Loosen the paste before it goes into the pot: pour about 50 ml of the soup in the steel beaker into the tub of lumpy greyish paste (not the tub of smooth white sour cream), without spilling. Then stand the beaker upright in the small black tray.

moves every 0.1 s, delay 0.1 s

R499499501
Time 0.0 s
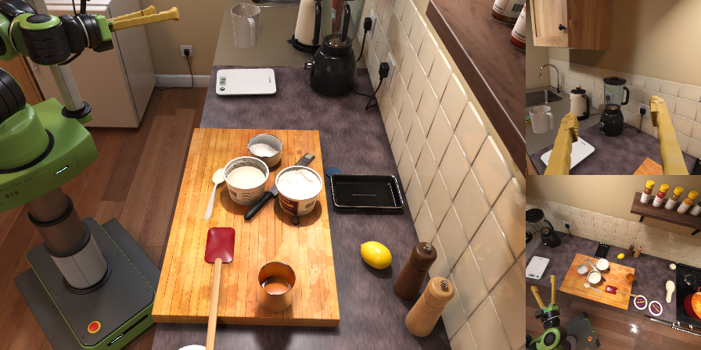C545 R445596478576506565564473428096e277532490

R500500499500501501500
R501503495500502502500
R505508488499503504500
R509512480499505506500
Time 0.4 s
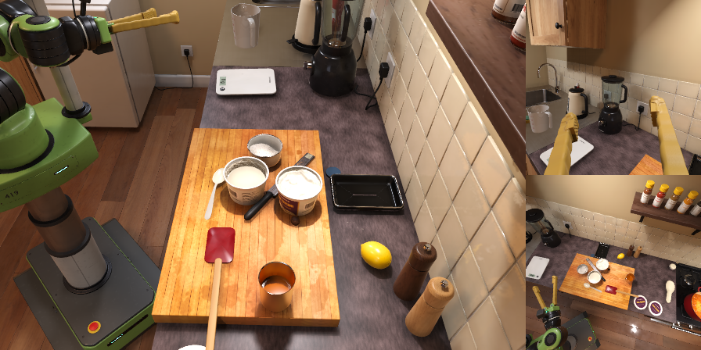C545 R446597476577508563563475426096e278531490

R512517471500507508500
R514522463500509510500
R517526458499510511500
R518526457499511512500
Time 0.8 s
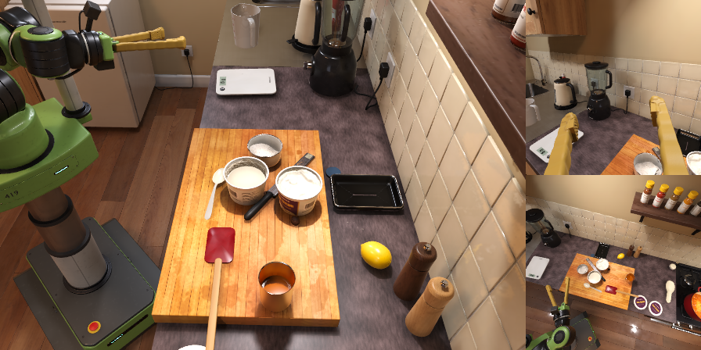C545 R452606463582518555558482420096e287528489

R517526457499511512500
R517526456500511512500
R517527455500511512500
R517527456499511511500
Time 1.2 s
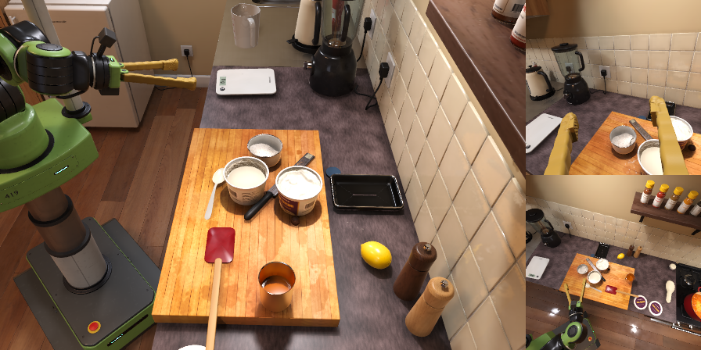C545 R460617444585531543548491412096e301525483

R516527457499510511500
R517527456500510511500
R518527455500511511500
R517526456500511510500
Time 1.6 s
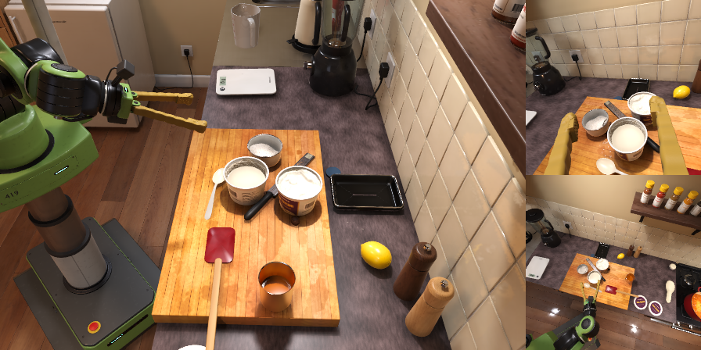C545 R467630425584544532536498407096e315523474

R516526456499511509500
R517527455499511509500
R517526457499510509500
R517526457499510509500
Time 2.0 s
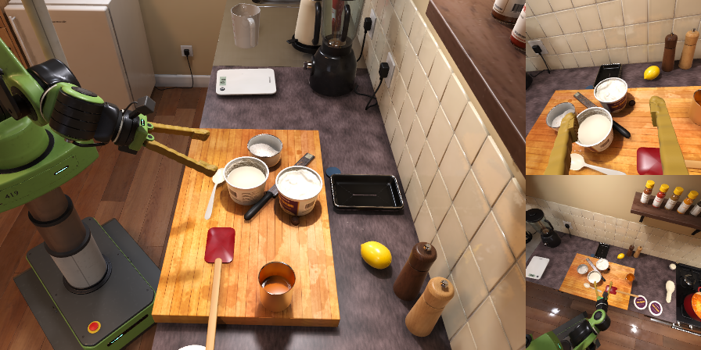C545 R475641405582554519522502402096e329523464

R516526456499511508500
R516525456499511508500
R516525456499511507500
R517526455499511507500
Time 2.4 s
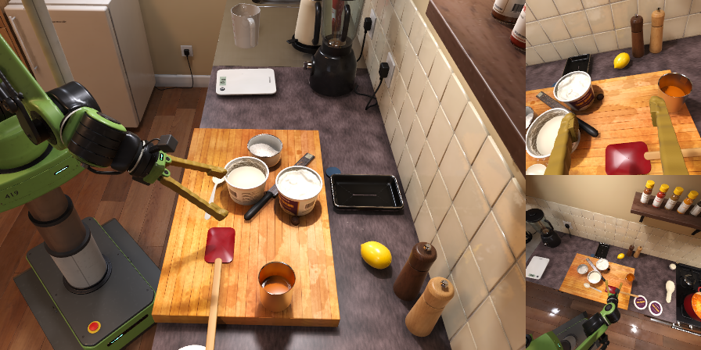C545 R483653386577563507507503400096e343526453

R516526457498511506500
R516525458498511506500
R514521462498510505500
R512518468498508504500
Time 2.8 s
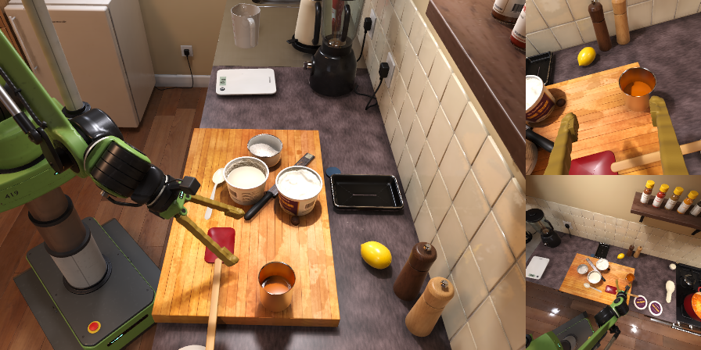C545 R490665368572570495492502400096e356532442

R508513476498506503500
R505508485499504502500
R503503492
hold
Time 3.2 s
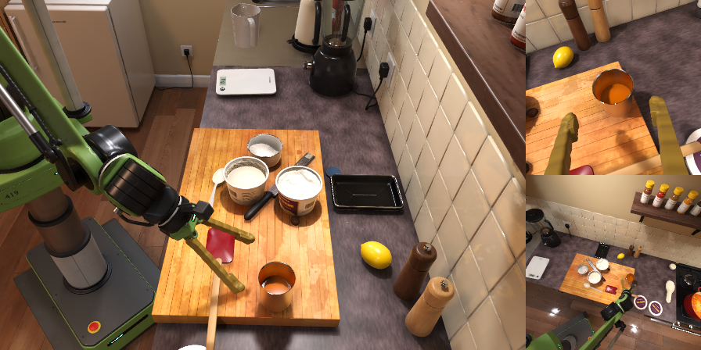C545 R494670359568572489484500401096e363536436

hold
hold
hold
hold
R499498502
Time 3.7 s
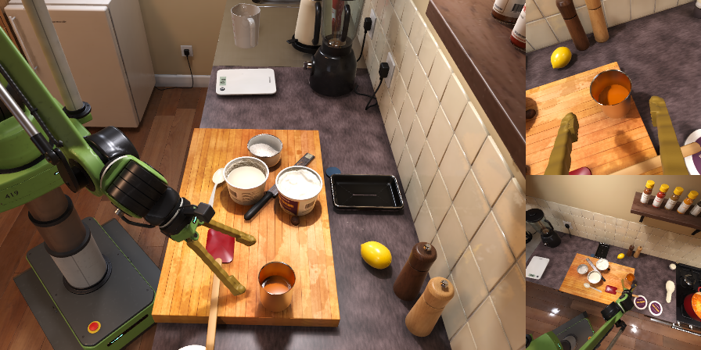C545 R494670358568572489484500401096e364536435

R499497502
hold
R499498501
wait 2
R501501500
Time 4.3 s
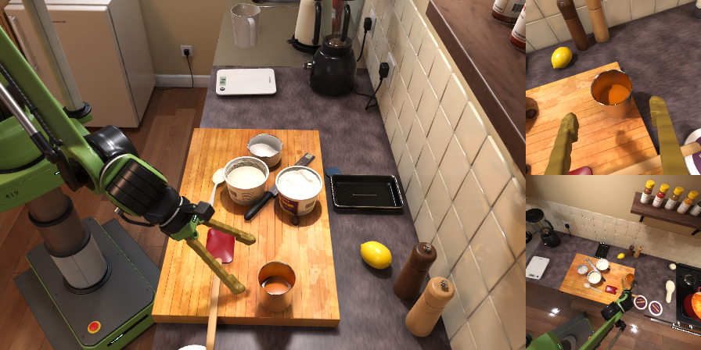C545 R494670358568572489484500401096e363536436

R504504500
R509510499
R515516498
R519522496
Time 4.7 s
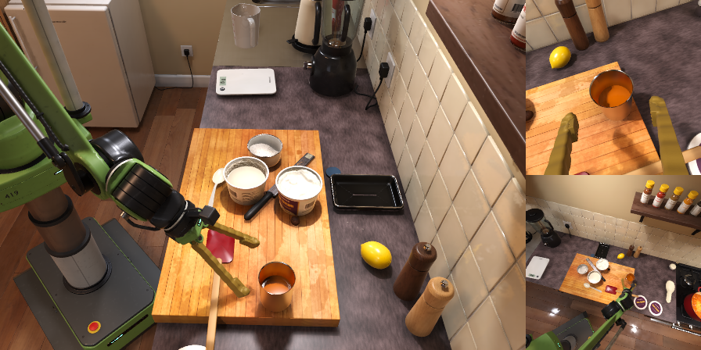C545 R497673358568572489484500401096e366538434

R521524496500501500500
R520522497
R518519498
R515516498
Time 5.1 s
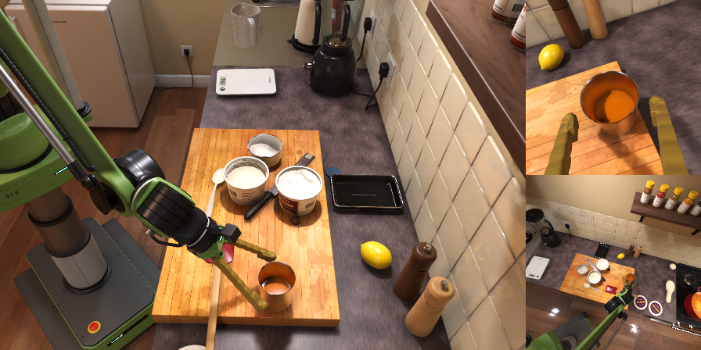C545 R505683356568572488483500401096e375544428

R513512498
R509508499
R505505500
R502502500
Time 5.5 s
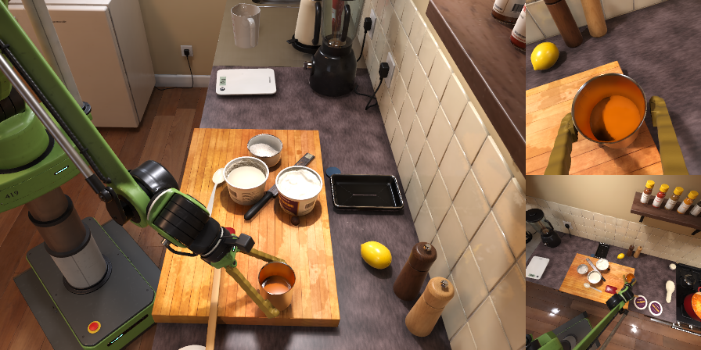C545 R511689355568572489483500401096e382549425

hold
hold
R500498501500500500460
R500499501500500500460
R499499500500500500460
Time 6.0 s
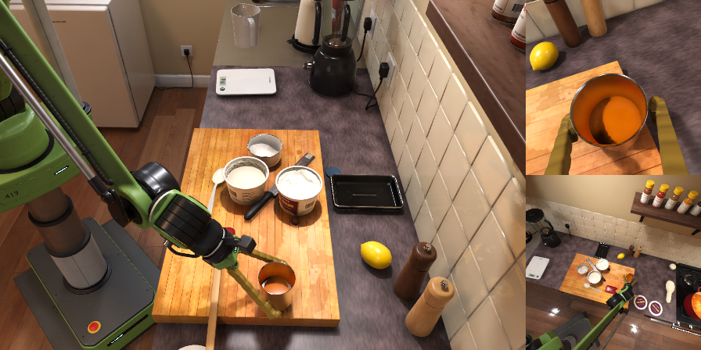C545 R511689355568572489483500401096e382550425

hold
R499498501500500500460
R500498501500500500460
R500499501500500500490
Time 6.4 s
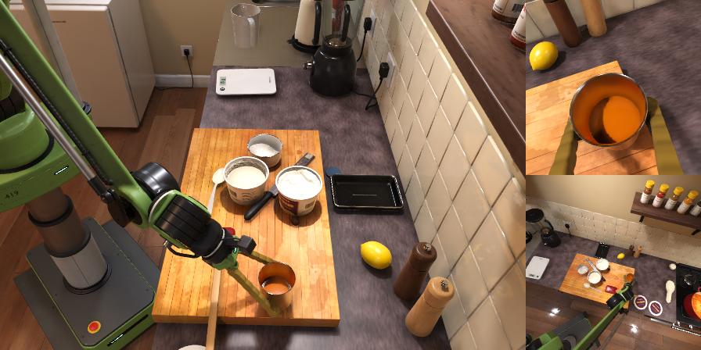C545 R511689355568572489483500401079e382550425

R499499501500500500490
R499499501500500500490
R500495501
R500488501499499500500
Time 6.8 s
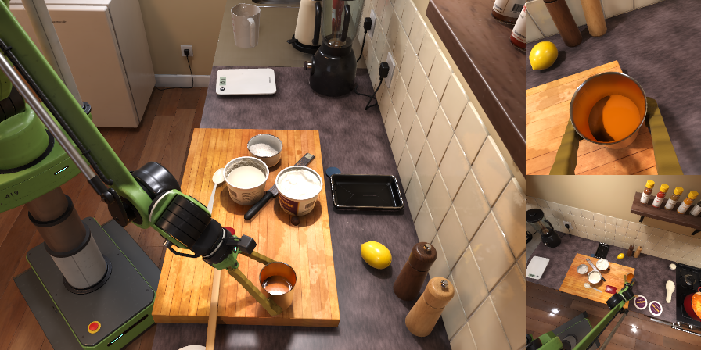C545 R511689355568572489483500401077e382550425

R499477501
R498465502498499500500
R496456507496498501500
R493452516494497502500
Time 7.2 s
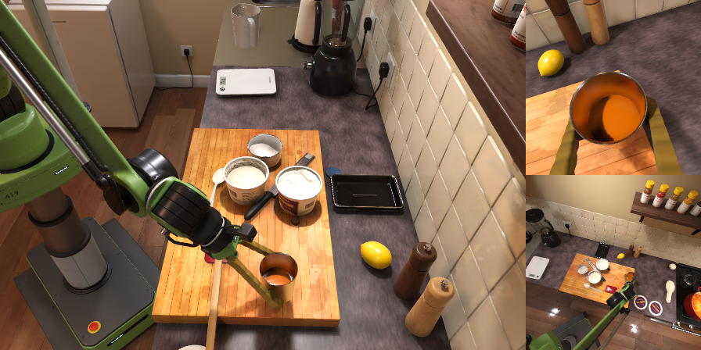C545 R511679356567573488485498401077e378546428

R489458528491496503500
R485470540489494504500
R483483547488493505500
R481491551488493506500
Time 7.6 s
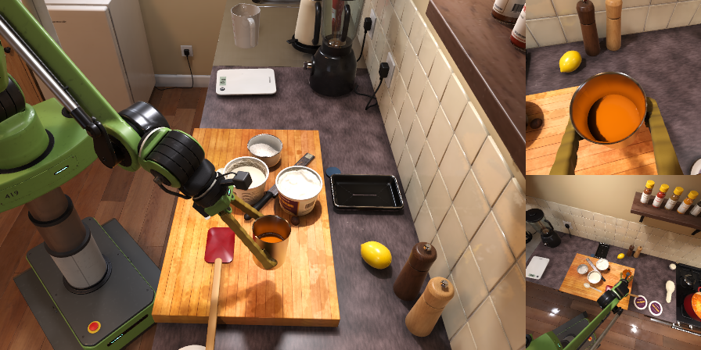C545 R506664368564575483493484402077e367536441

R480495551488493506500
R480497551489493506500
R480498551489492506500
R481497552489493506500
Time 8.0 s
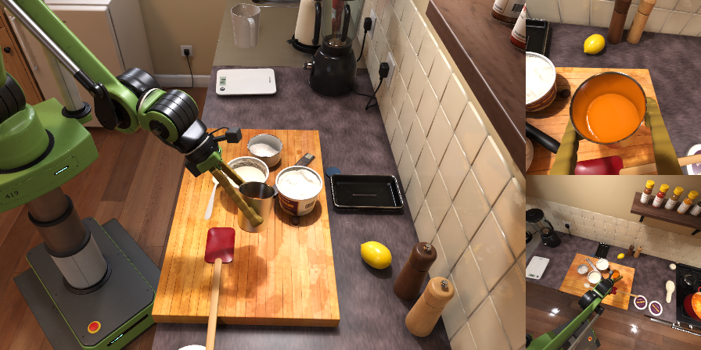C545 R498663390560576476504466406077e357530453

R481497550488493506500
R482498548487493506500
R484499540486494506500
R488499528485496506500
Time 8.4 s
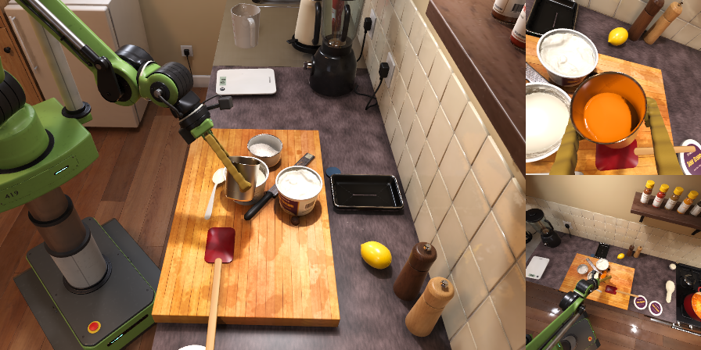C545 R490663410556576467517450415077e349526462

R493500516485498505500
R497500507487499505500
R499500502490500504500
R499499500493500502500
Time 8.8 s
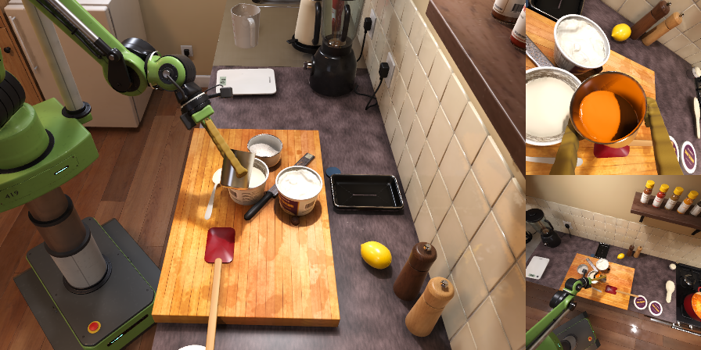C545 R488663416552571453524435428076e350526466

R498498501496500501500
hold
R499498501499500500500
hold
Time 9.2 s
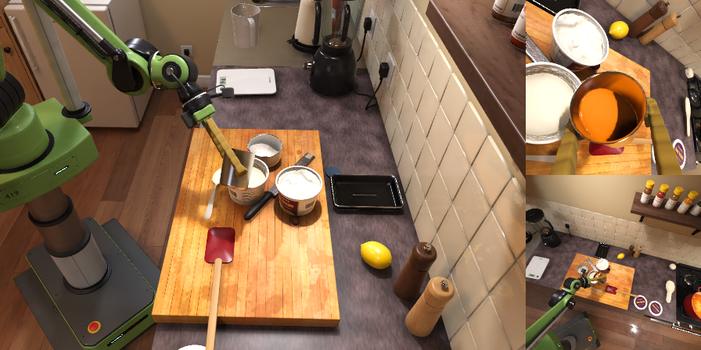C545 R487663415551570450524432431076e351527467

hold
hold
hold
hold
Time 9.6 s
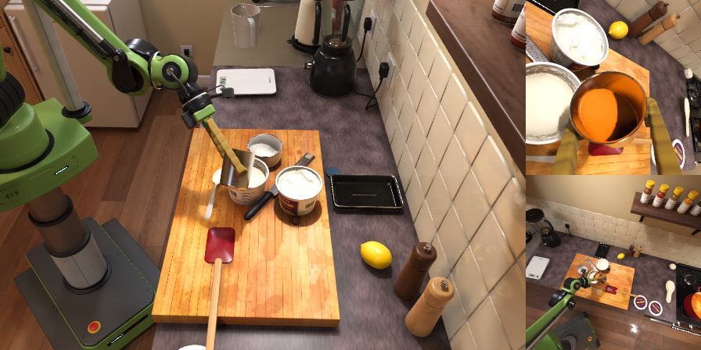C545 R487663415551569449524432431076e352527467

hold
hold
hold
R499499501499500500500
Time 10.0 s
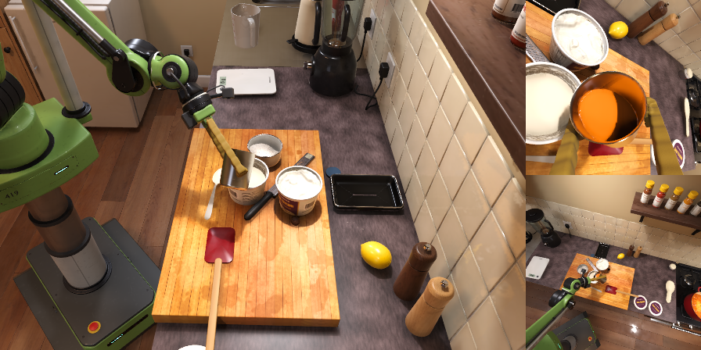C545 R487663415551569449524432431076e352527467

R499499501498500501500
R498498501497500501500
R498498501495500501500
R498498501494500502500
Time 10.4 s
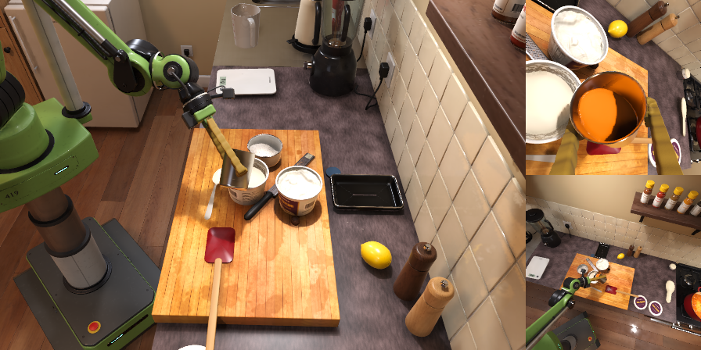C545 R487663415550568447525430433076e352527467

R498498501494501502500
R498498501494501502500
R498498501493500502500
R499498501493500502500
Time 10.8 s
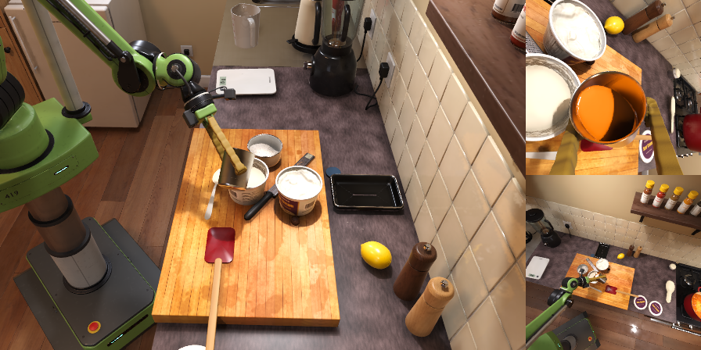C545 R487663415548564441527425440076e355528467

R499498502494500502500
R499498502494500502500
R499498502494500501500
R499498501494500501500
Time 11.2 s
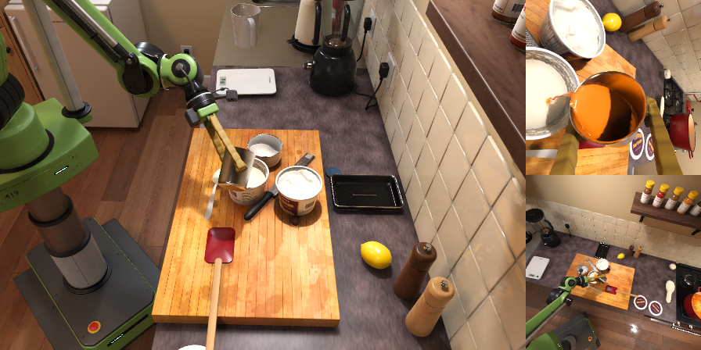C545 R487663415547560435529420447076e358529468

R499498502495500502500
R500499502495500502500
R500499502496500501500
R499498502496500501500
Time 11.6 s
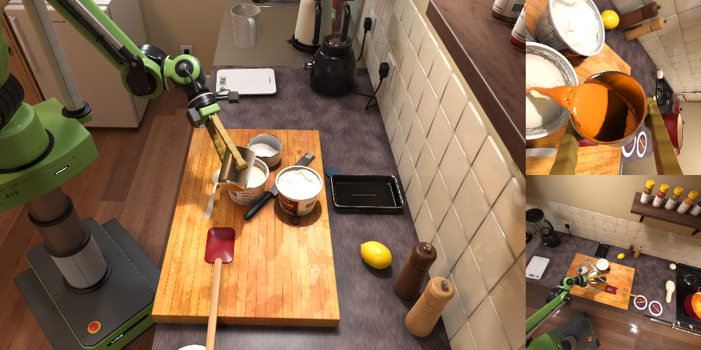C545 R487663415546556431531417453076e361530469

R499497501497501501500
R499498501497501501500
hold
hold
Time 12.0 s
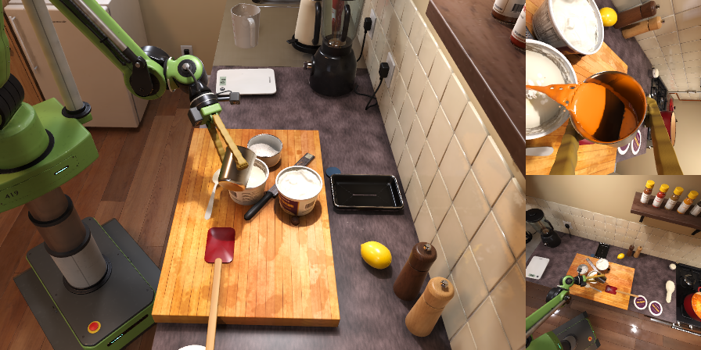C545 R487663415544553428532416457076e363531470

R499498502499500500500
hold
hold
hold
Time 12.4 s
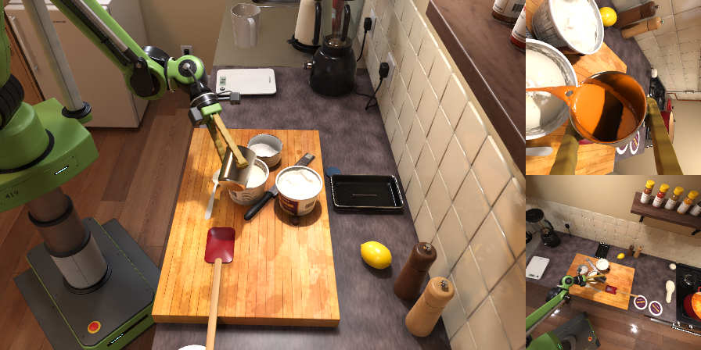C545 R487663415544553427532415458076e364531470

R499499501503499499500
R499500501506500498500
R498499500510500497500
R499499500514500496500
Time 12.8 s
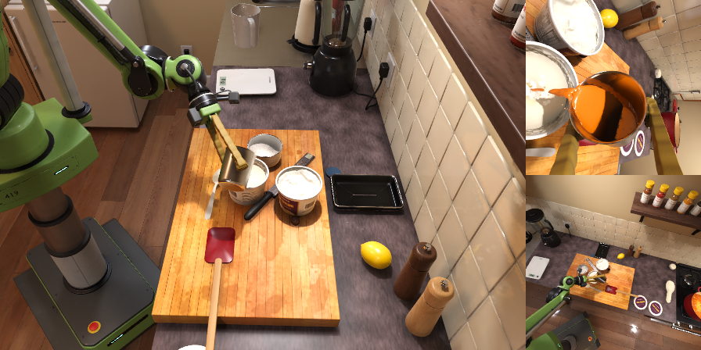C545 R487663415545556431530417453076e362530469

R499498501517499495500
R500498502518499495500
R504498504518498495500
R509498505518497496500
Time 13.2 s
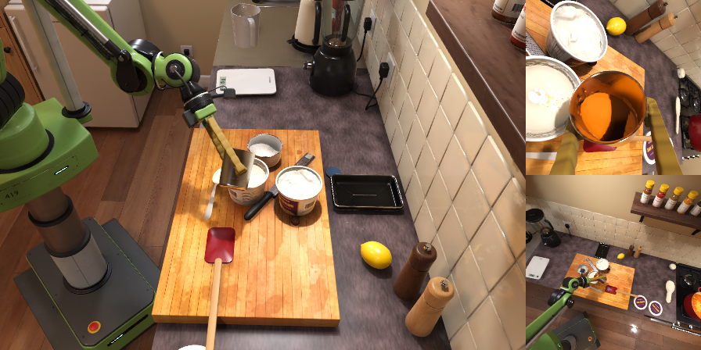C545 R487663415550569447526430434076e354527467

R516497507517495498500
R522497509516492499500
R528496510515490499500
R532495511515488499500
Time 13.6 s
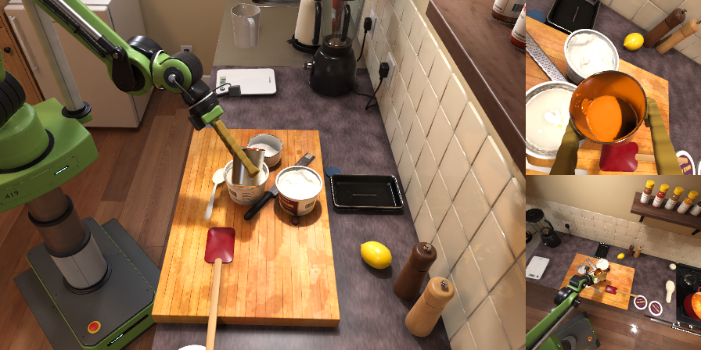C545 R495663418555578469531447421076e351527465

R535496512514487500500
R538497513514487501500
R541498514514488501500
R543498514514488501500
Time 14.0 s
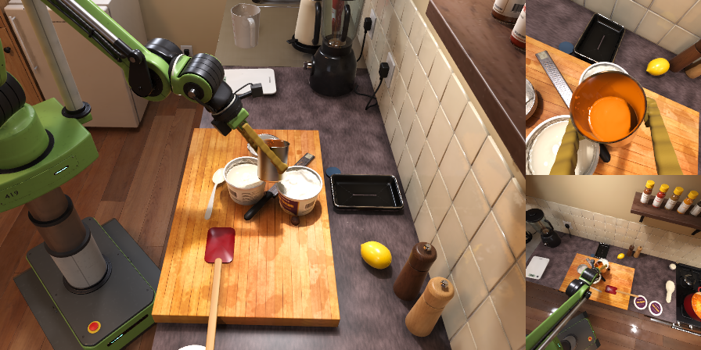C545 R510661423557582496545464418076e358529460

R545499514514487500500
R546499515514487500500
R548502515514487501500
R549505516514488501500
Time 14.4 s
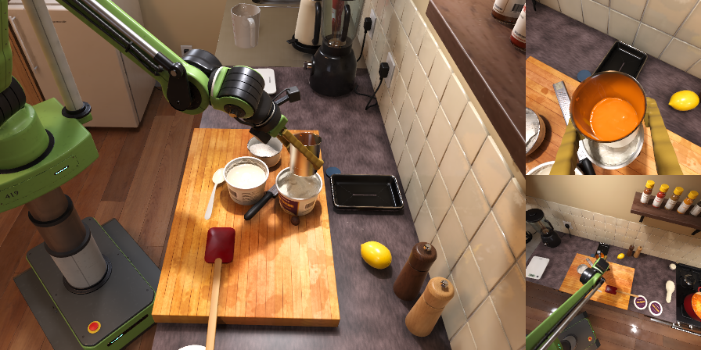C545 R530661428554581522560481422076e374536454

R550510516513489500500
R548515515511490500500
R546521515509492500500
R544526514507494500500
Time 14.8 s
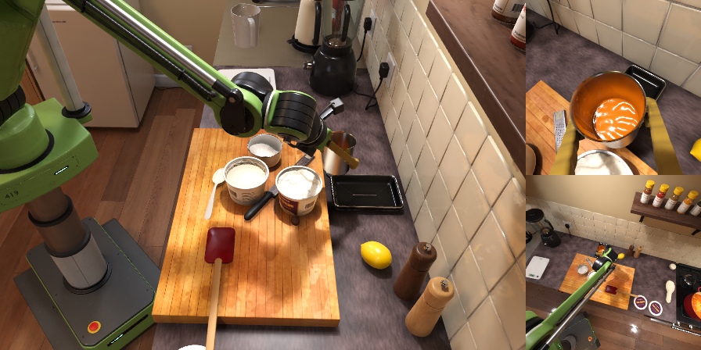C545 R551666434548576544571495430076e395551447

R540529512504496500500
R536532511503498500500
R530530509
R522525506500500499500
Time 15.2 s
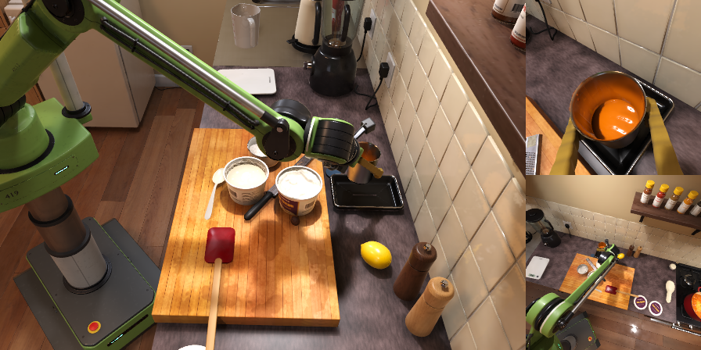C545 R567679439545573551575500434076e412568443

R514516505
R509510504
R504504502
hold
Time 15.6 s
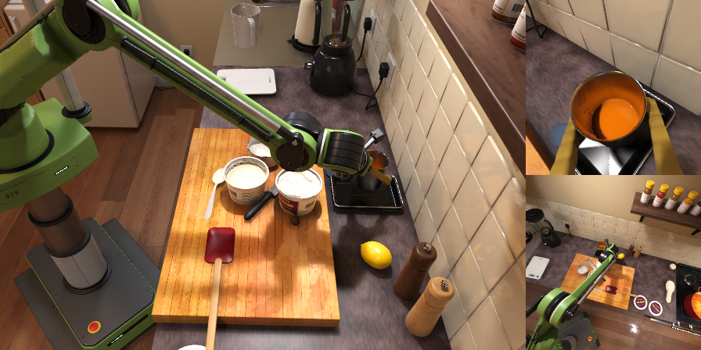C545 R573686440546573551575499434076e419577443

hold
hold
R500502501
R500506501
